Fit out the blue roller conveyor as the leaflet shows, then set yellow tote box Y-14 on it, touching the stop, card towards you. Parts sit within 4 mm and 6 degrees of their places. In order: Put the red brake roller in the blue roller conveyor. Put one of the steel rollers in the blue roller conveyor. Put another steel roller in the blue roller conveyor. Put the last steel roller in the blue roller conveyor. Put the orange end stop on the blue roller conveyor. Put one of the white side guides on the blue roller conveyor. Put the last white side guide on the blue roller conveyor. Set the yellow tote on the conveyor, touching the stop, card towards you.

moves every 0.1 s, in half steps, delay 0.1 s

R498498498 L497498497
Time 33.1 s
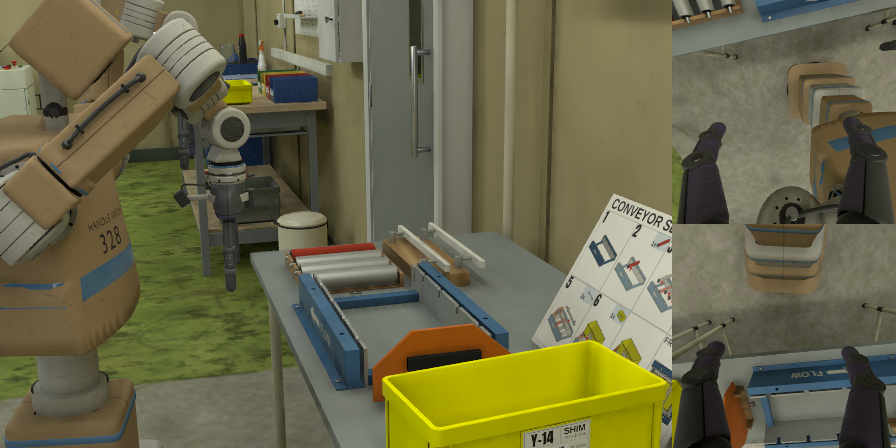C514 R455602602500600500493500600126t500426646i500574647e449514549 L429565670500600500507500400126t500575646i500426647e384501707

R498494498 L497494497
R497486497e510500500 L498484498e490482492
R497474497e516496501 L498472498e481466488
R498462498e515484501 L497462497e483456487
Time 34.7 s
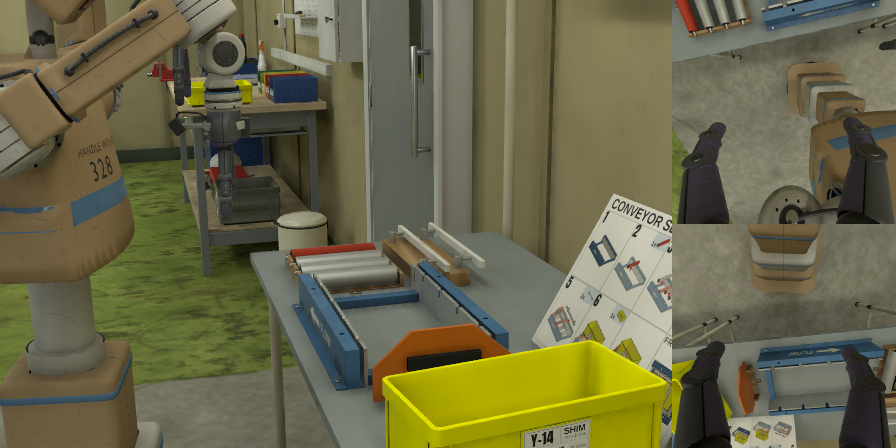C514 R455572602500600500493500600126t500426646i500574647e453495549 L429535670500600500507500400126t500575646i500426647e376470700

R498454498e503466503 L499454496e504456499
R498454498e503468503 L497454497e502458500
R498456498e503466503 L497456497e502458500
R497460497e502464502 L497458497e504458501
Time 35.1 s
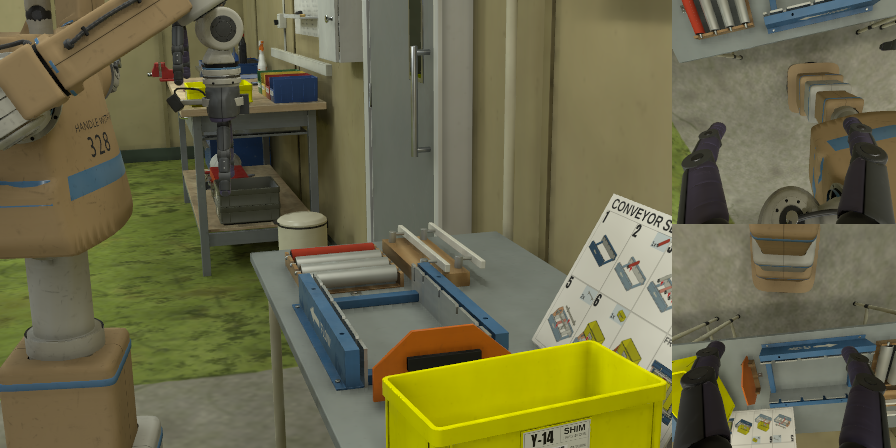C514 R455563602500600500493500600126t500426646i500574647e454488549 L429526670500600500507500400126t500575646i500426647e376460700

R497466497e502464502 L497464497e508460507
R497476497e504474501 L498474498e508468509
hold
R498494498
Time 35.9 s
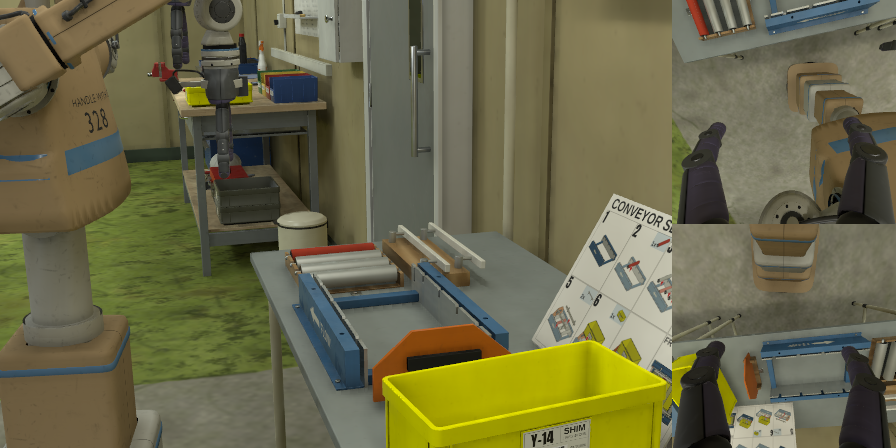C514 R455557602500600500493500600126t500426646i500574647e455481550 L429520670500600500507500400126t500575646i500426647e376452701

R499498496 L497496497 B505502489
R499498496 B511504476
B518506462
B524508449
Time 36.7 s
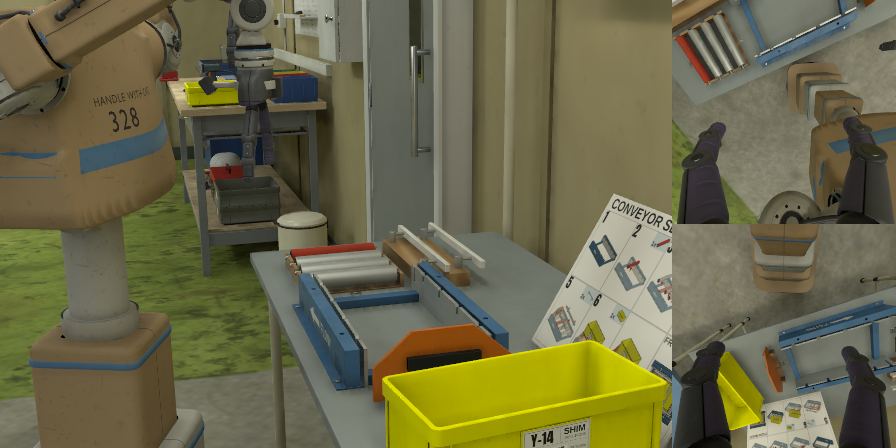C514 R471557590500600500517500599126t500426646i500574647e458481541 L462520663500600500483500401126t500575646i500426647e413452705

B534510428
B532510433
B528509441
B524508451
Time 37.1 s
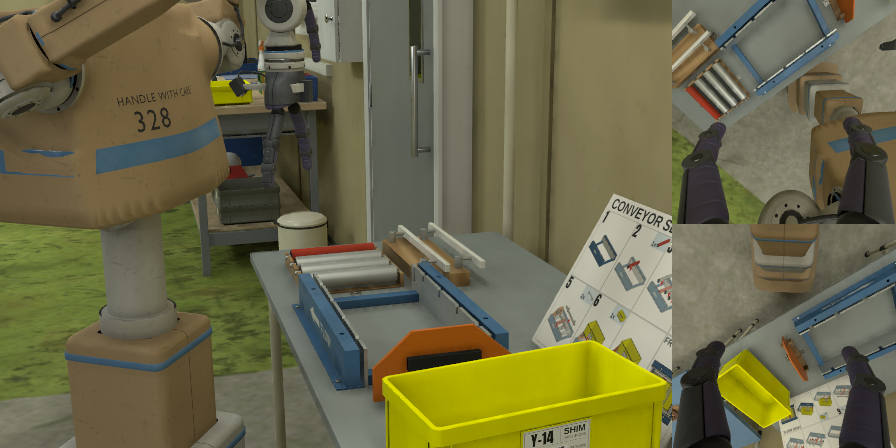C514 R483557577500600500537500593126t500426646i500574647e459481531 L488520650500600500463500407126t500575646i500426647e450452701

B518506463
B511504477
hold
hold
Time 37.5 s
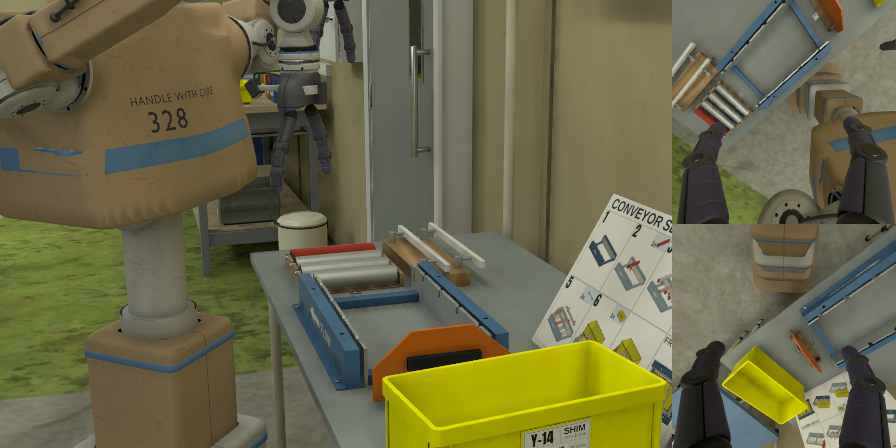C514 R487557571500600500545500589126t500426646i500574647e459481526 L499520643499600500455500411126t500575646i500426647e469452697

hold
hold
hold
hold
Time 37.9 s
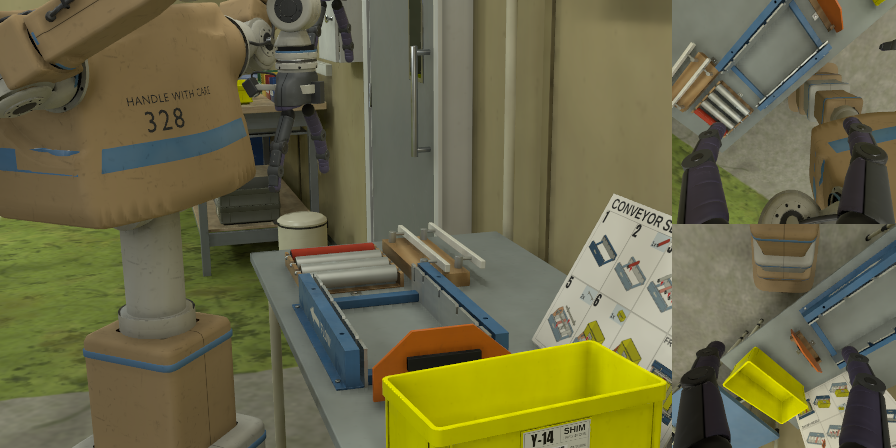C514 R487557571500600500545500589126t500426646i500574647e459481526 L498520643500600500455500411126t500575646i500426647e469452696

L500496500500496498500
L503496503495490497500
L513494505493480495500e496506511
L525492511491468496500e490506512
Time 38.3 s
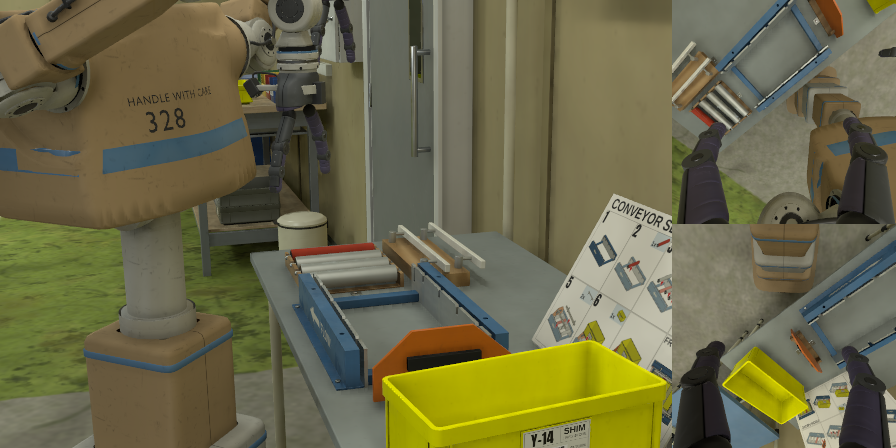C514 R487557571500600500545500589126t500426646i500574647e459481526 L500520643501600498460498409126t500575646i500426647e469452697

L536492515487458495500e489508517
L545490521484450493500e487512523
L550490532482442492500e484516528
L556492543478432493500e481522533
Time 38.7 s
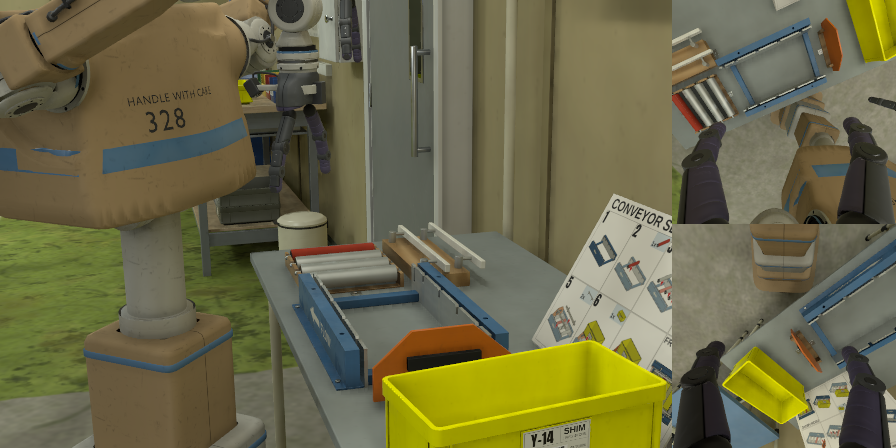C514 R487557571500600500545500589126t500426646i500574647e459481526 L509518647507599488491489401126t500575646i500426647e467454701

L561494554474424493500e481526537
L563500566472416496500e481530537
L564506580471410498500e480534539
L563516593469406500500e480538541
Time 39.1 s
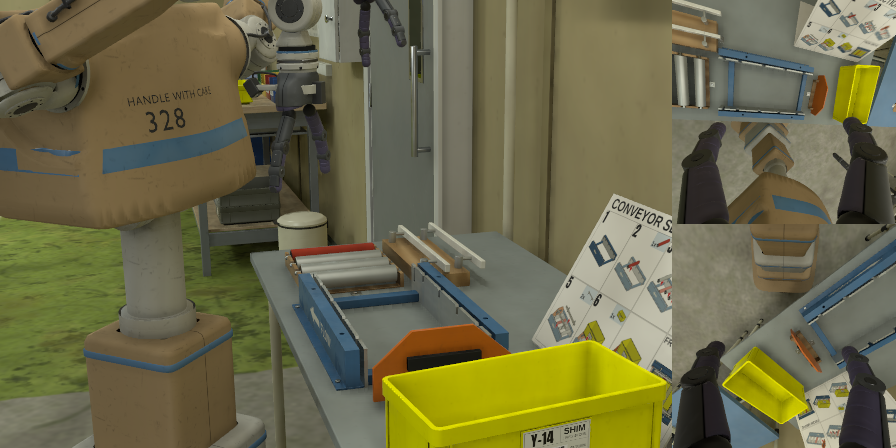C514 R487557571500600500545500589126t500426646i500574647e459481526 L525519662522594475553467422126t500575646i500426647e462462711

L555528603470404504500e482542541
L547542613469400509500e484548540
L536556617470398511500e486552540
L523572618470400515500e488554539
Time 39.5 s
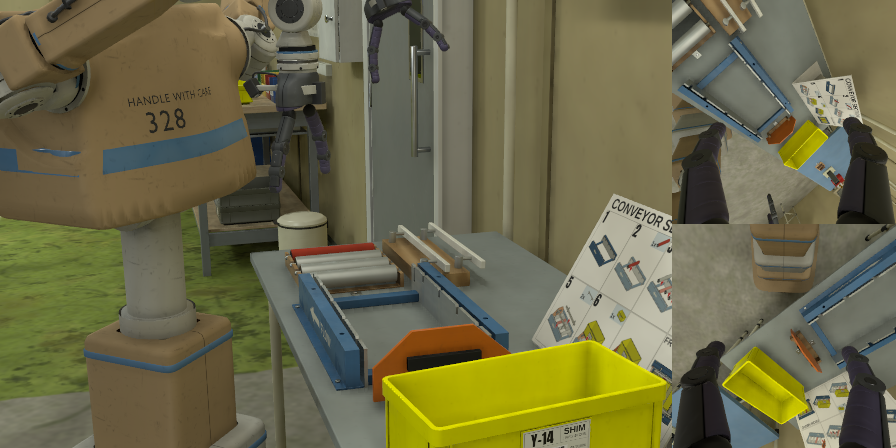C514 R487557571500600500545500589126t500426646i500574647e459481526 L536526683533590473588460476126t500575646i500426647e459470718

L511590618471400518500e492558537
R496498499 L497602609474404522500
L485614599476406524500
L472620588481412527500e502560526
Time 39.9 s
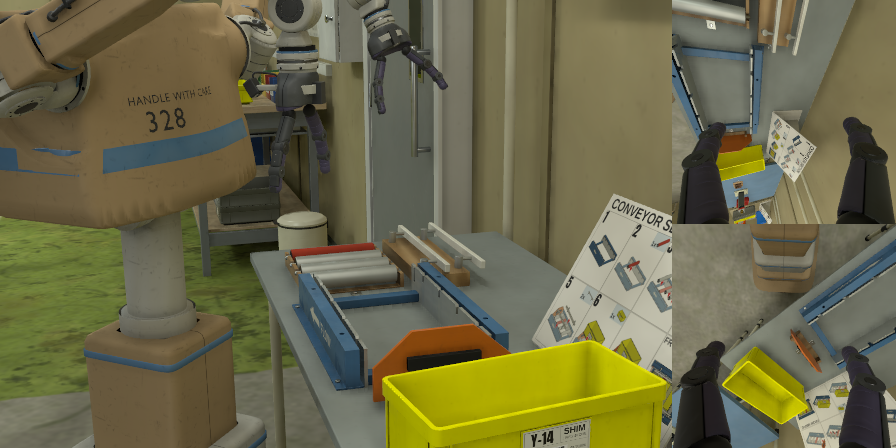C514 R487557571500600500545500589126t500426646i500574647e459481526 L538547707537590478584477549126t500575646i500426647e456482726

L462626578484416528500e505562523
L452622564488422529500e508558519
L445618551492428530500e510556516
L441612541496434529500e511552514
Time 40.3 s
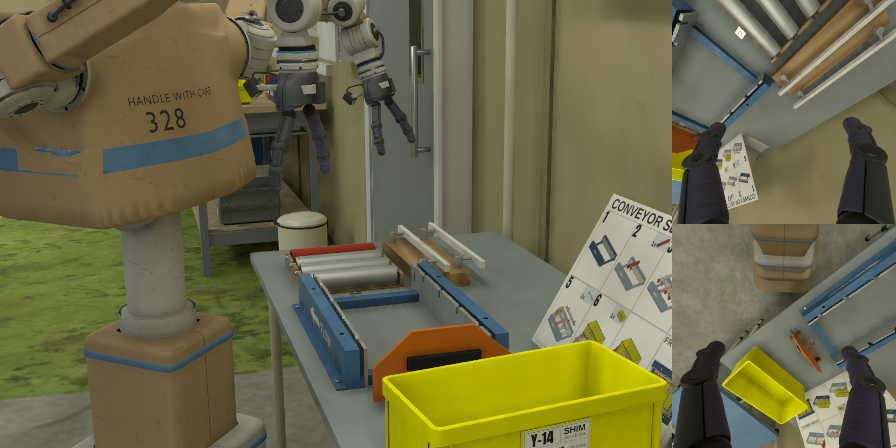C514 R487557571500600500545500589126t500426646i500574647e459481526 L528577725526596488538502593126t500575646i500426647e457498732

L440602534500442527500e512546510
L440590525501450524500e511536506
L443576519503458522500e515532503
L448564513504464520500e513532503
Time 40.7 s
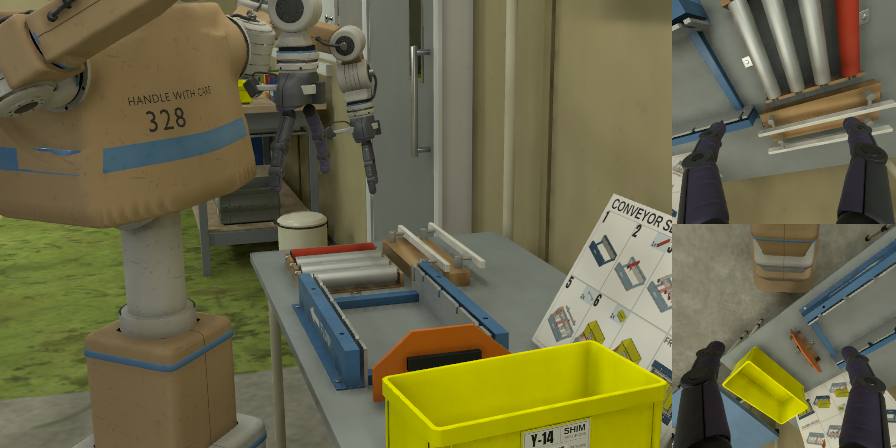C514 R487557571500600500545500589126t500426646i500574647e459481526 L517596730513599494503506600126t500575646i500426647e458505733

L457548509506472517500e513526503
L461540508507478515500e515524501
L471528506506484509500
L480516502503490505500
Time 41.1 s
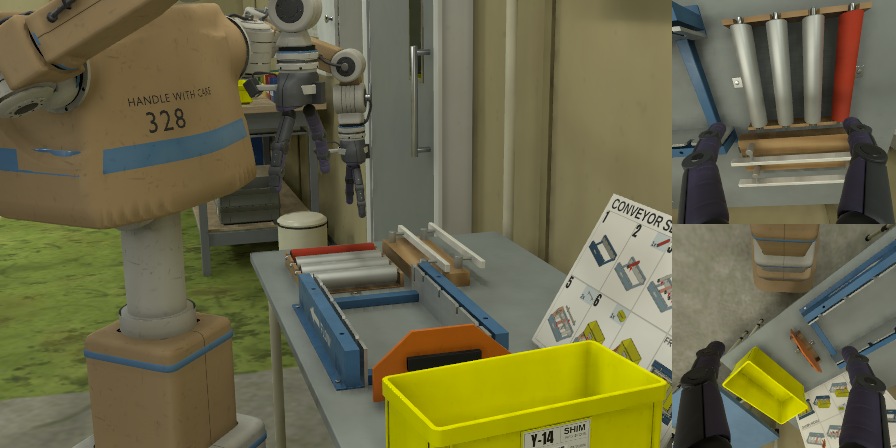C514 R487557571500600500545500589126t500426646i500574647e459481526 L508607733502600499482501598126t500575646i500426647e460511734

L488506501501494504500
hold
hold
hold
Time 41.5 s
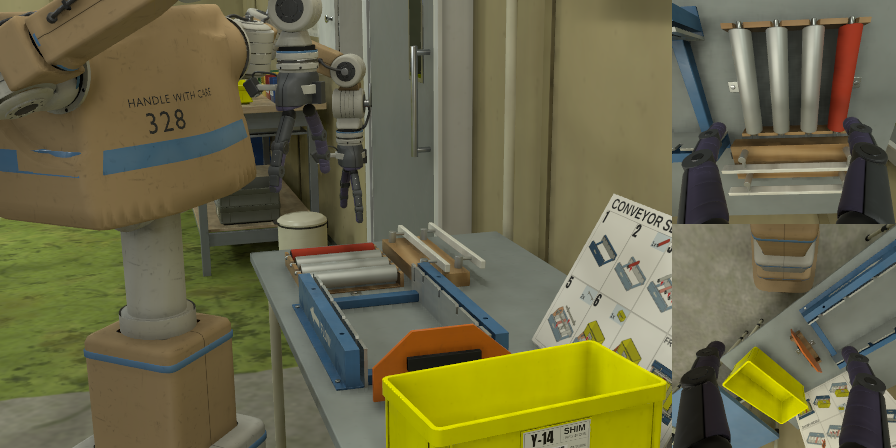C514 R487557571500600500545500589126t500426646i500574647e459481526 L507609733500600500478500598126t500575646i500426647e460512734

hold
hold
L495494497
hold
L498494498
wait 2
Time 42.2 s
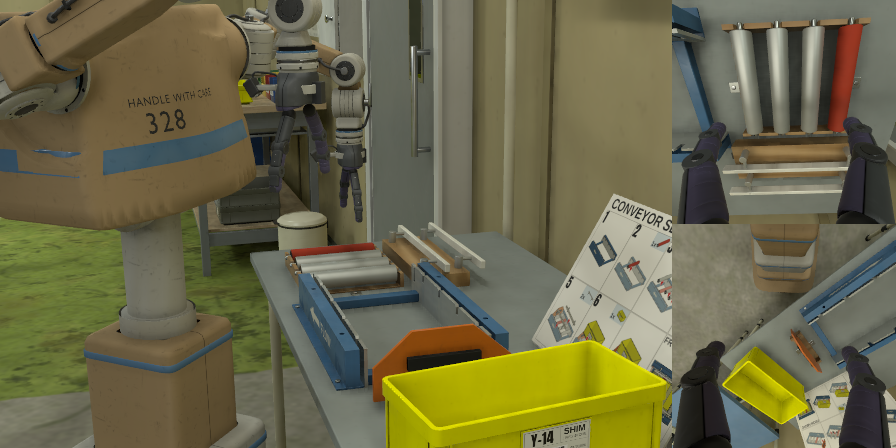C514 R487557571500600500545500589126t500426646i500574647e459481526 L507608733500600500478500598126t500575646i500426647e460511734

R493504467t500508500i500492500e493490475 L487508523t500492500i500508500
R488512435500498500500t500512500i500488500e480480447 L476522550t500488500i500512500e492508500
R481518414t500511500i500489500e467474433 L465534575t500489500i500511500
R479520404500496500500t500509499i500490499e457472436 L460546590t500491500i500511500
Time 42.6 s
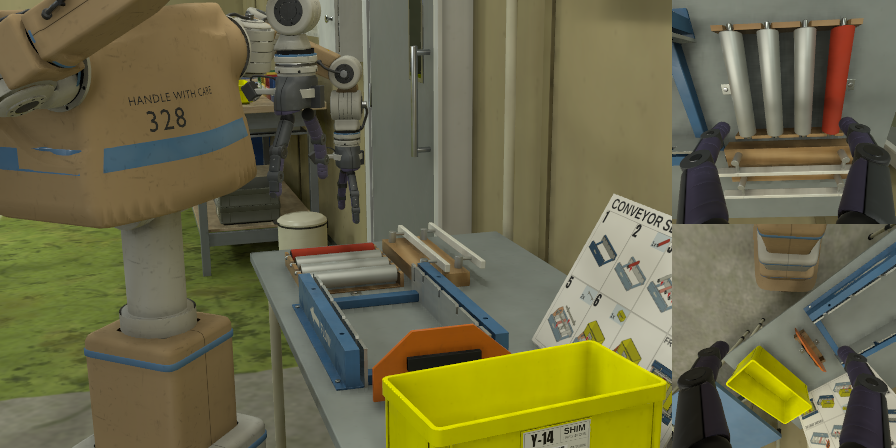C514 R486559562500600500544500590113t500435646i500564647e455478516 L504612740499600499479501598113t500565646i500435647e459513734

R480520400t500506500i500489500e455478434 L461556594t500493500i500511500
R482518399500498500500t500505500i500489500e461496433 L465564585i500511500
R482520399500498500500t500506500i500488500e465508432 L476562558503502497500t500495500i500511500
R482520399500496500500t500507500i500489500 L488550529t500494500i500511500
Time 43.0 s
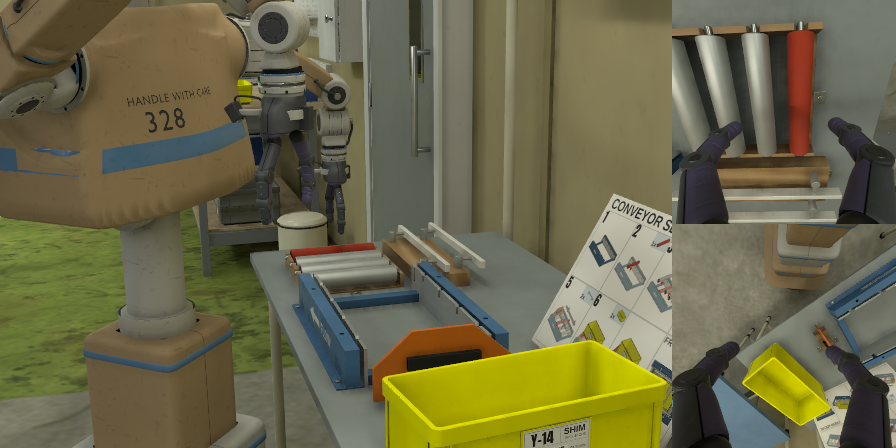C514 R483563544500600500543500590095t500442646i500553647e448475504 L497624757499600499478501598094t500557646i500446647e462518734

R482520399t500507500i500489500 L494526510t500493500i500511500
R483522401498498500500t500508500i500488500 Lt500492500i500511500
R483520401498498500500t500508500i500489500 L498498500t500492500i500512500
R483520401498496500500t500508500i500495500 L498498500t500492500i500511500
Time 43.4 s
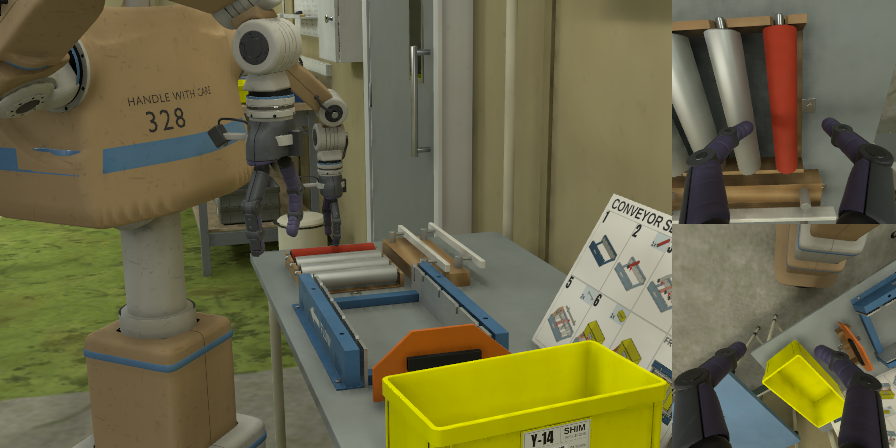C514 R480568522500600501541500591073t500451646i500540647e439479490 L495631761500600500479500598074t500549646i500459647e465522733

R483520401t500508500i500496500e459514460 Lt500492500i500505500
R483520403500498498500t500509500 Lt500492500i500504500
R486516415500498498500t500503500i500492499 Lt500489500
R487514429t500514497i500476493 Lt500496499i500509498
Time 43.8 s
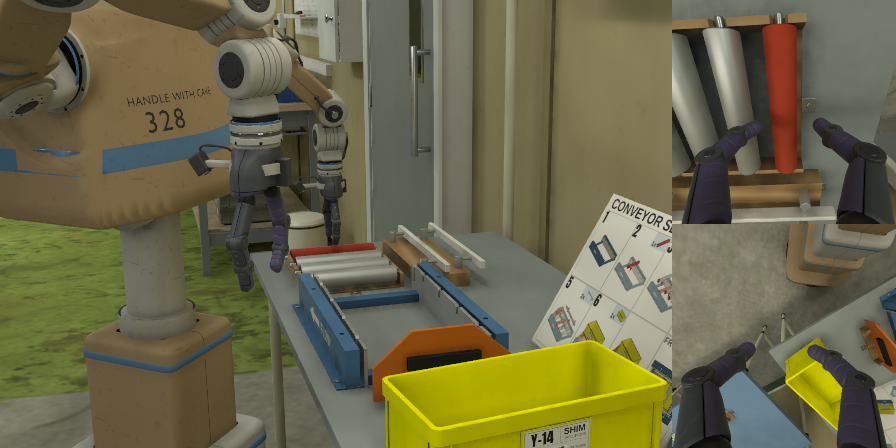C514 R477573501500600501539499592056t500461646i500534647e430483480 L495631761500600500479500598055t500539646i500468647e465523733

R491508459498498500500t500505499i500494499 Lt500486497i500524493
Rt500501500i500507501 Lt500495499i500507499
R498498498 Lt500498501i500493502
hold
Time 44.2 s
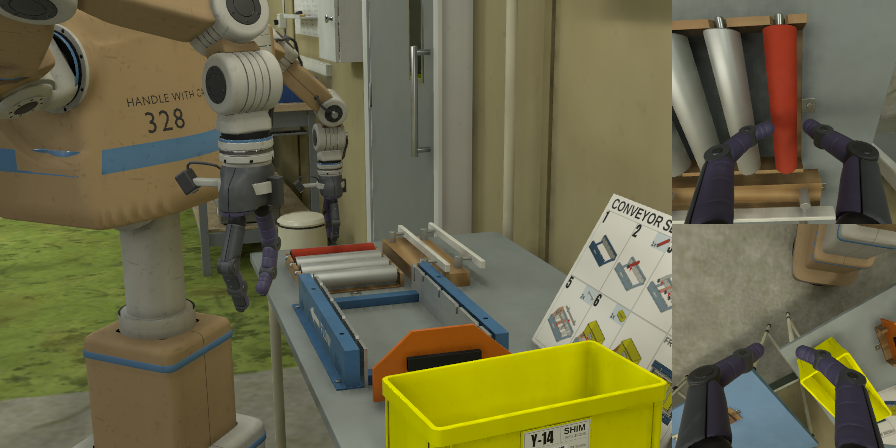C514 R475575492500600500538500593043t500468645i500527646e427485477 L495631761500600500479500598028t500527645i500483644e465523733

hold
Lt500501500i500496500
hold
hold
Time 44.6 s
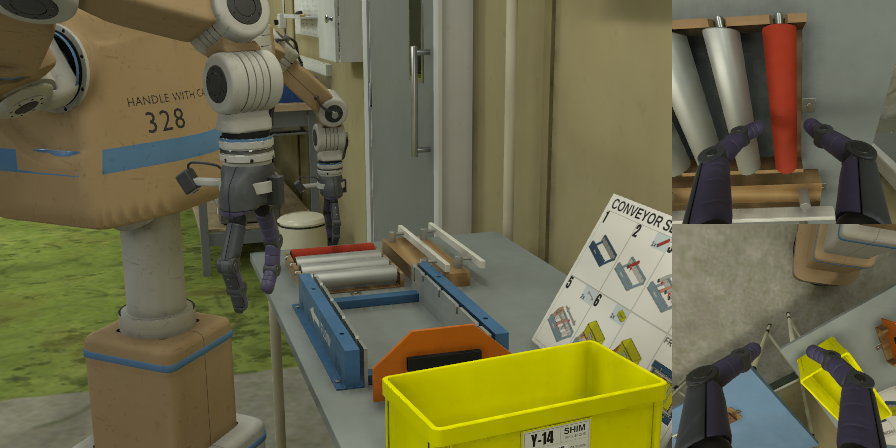C514 R475575492500600500538500593050t500466646i500533646e427485477 L495631761500600500479500598043t500530646i500471647e465523733

L498500498
L498516500
L497532505502498500500e498554492
L498542500500498500500e490584484
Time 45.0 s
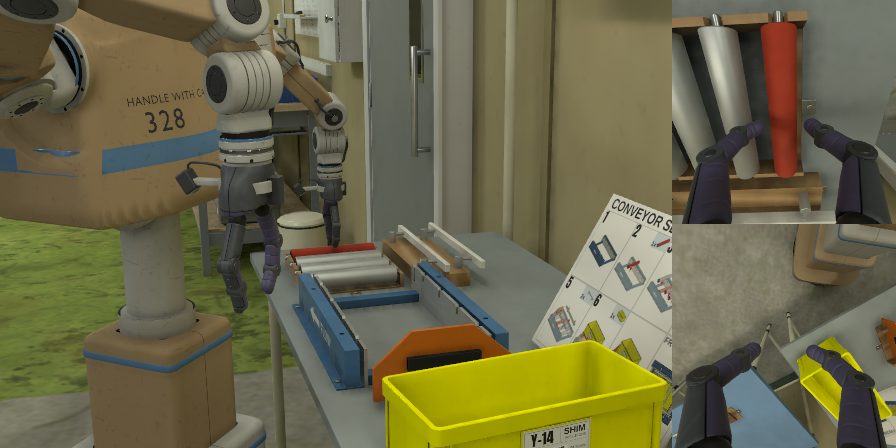C514 R475575492500600500538500593050t500466646i500533646e427485477 L495634762500600501479499598044t500530646i500470647e466524733

L495546495498500500500e497588478
L494532493e504558483
Le505524493
hold
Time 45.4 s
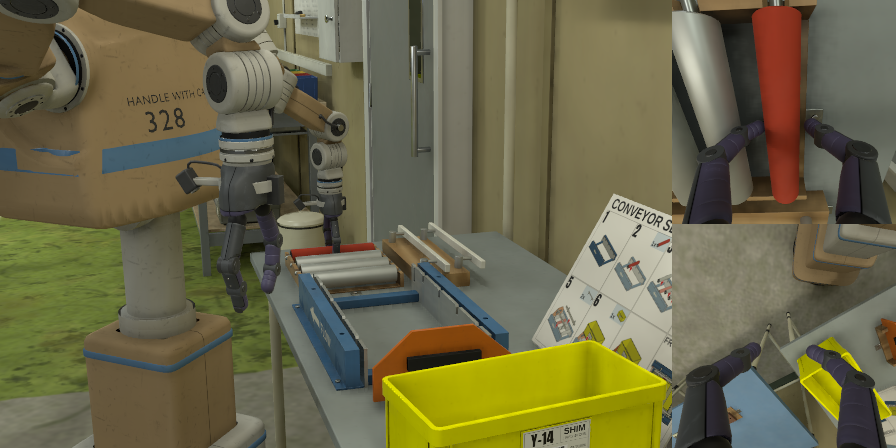C514 R475575492500600500538500593050t500466646i500533646e427485477 L495642762500600500479500598041t500530646i500473646e465540729

hold
Lt500497500i500501501
Lt500495500i500504501
L498498498t500495500i500499500
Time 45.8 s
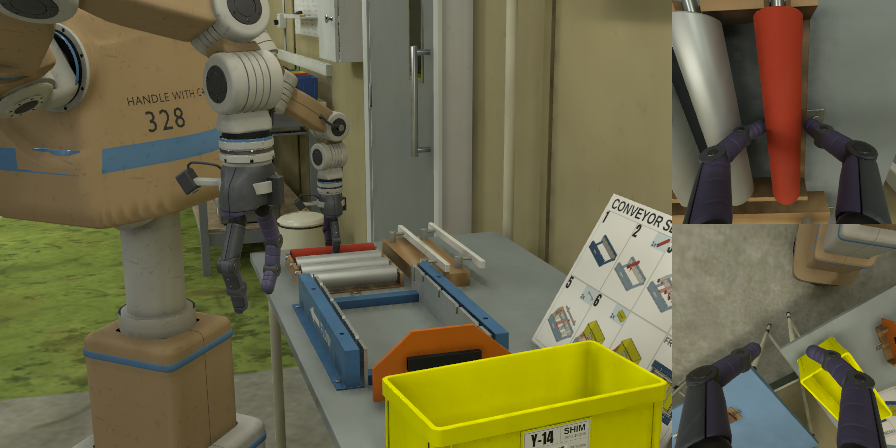C514 R475575492500600500538500593050t500466646i500533646e427485477 L495642761500600500479500598039t500529646i500474646e465540729

Lt500499499i500502499
Lt500491497i500516495
Lt500481493i500529488
L498496498500500500500t500471487i500542478
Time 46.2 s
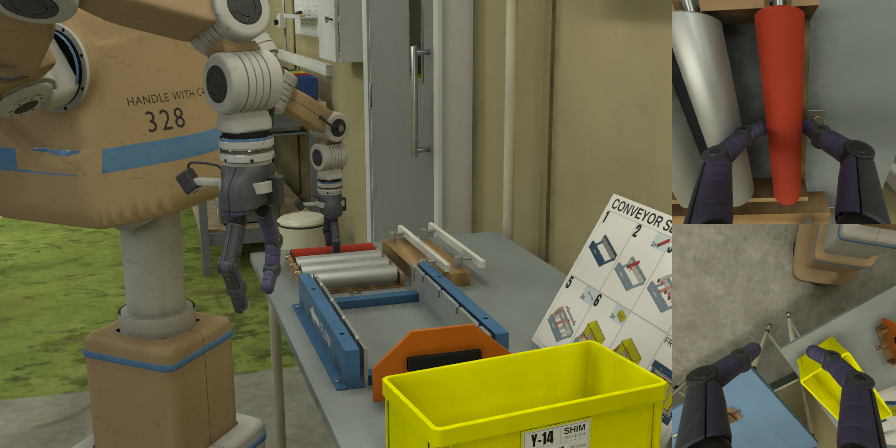C514 R475575492500600500538500593050t500466646i500533646e427485477 L495642761500600500479500598033t500526645i500477646e465540729

L500472498t500469486i500542476
L500440498i500540478e472472510
L503410477t500472488i500538480e452460514
L507398449t500474489i500536482e448450513
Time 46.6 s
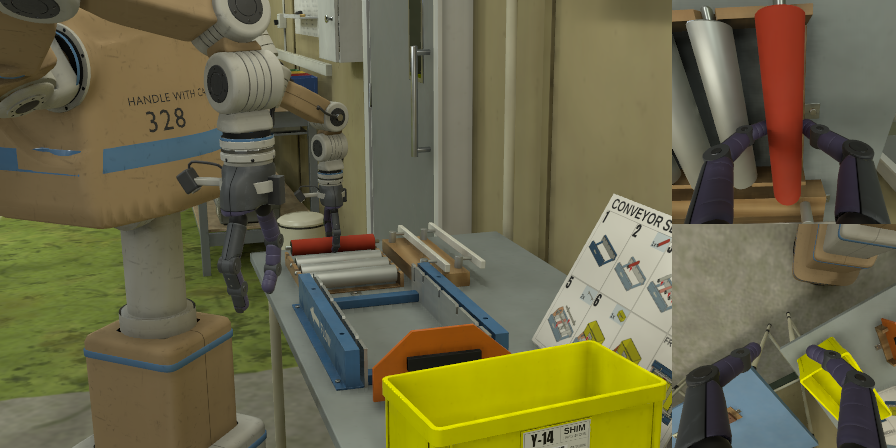C514 R476575492500600500538500593050t500466646i500533646e427485477 L495634761500600500478500598030t500525645i500478646e462537731

L517414419t500475490i500535483e466448512
L525444390t500476491i500534484e490456508
L528472373e508462507
R498498500 L529488369t500477491i500533485e532474505
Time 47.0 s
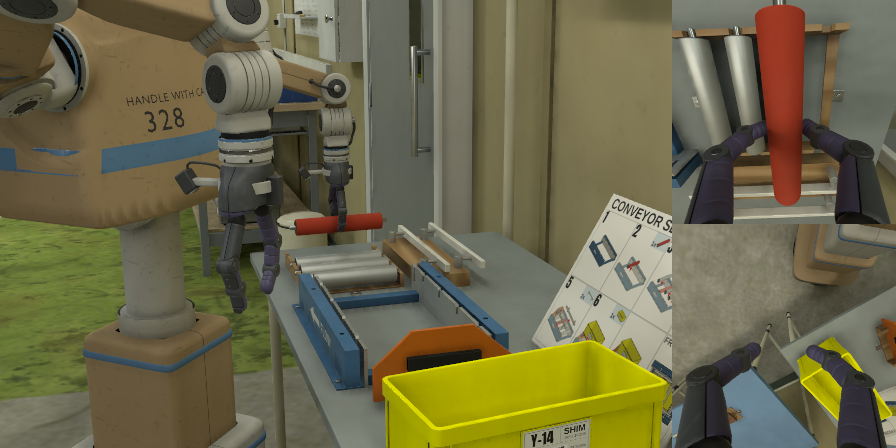C514 R475575492500600500538500593050t500466646i500533646e427485477 L500619742500600501479499598031t500525645i500478646e453527733

L528494363i500532485
L528494365t500478492i500532486e569490499
L528496365i500531486
L528496365e613486484
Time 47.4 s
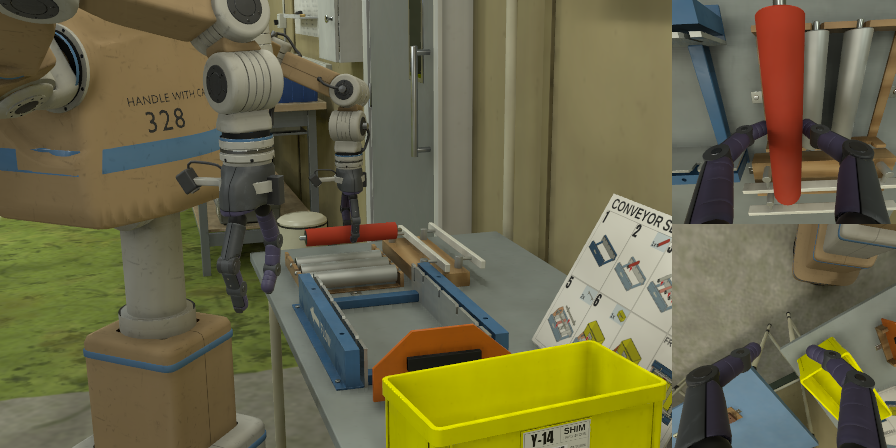C514 R475575492500600500538500593050t500466646i500533646e427485477 L507619710500600501479499598031t500525645i500478646e468522733

L530494367e634478469
L529494367e645480450
L528496363t500479492i500530487
L528496363
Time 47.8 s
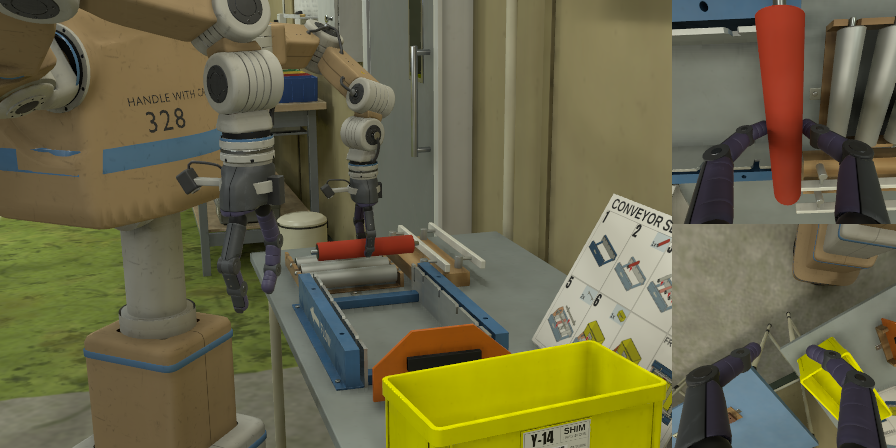C514 R476575492500600500538500593050t500466646i500533646e427485477 L513619686500600501479499598031t500525645i500478646e489519727

L527498371
L527504371
L521516397
L513526430
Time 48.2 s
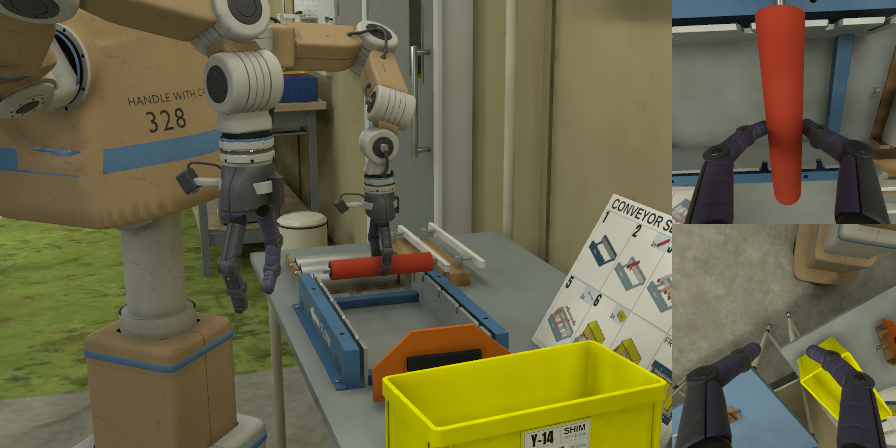C514 R475575492500600500538500593050t500466646i500533646e427485477 L520621658500600500479500598031t500525645i500477646e517520705

L505522466
hold
L500496500
Li500529488
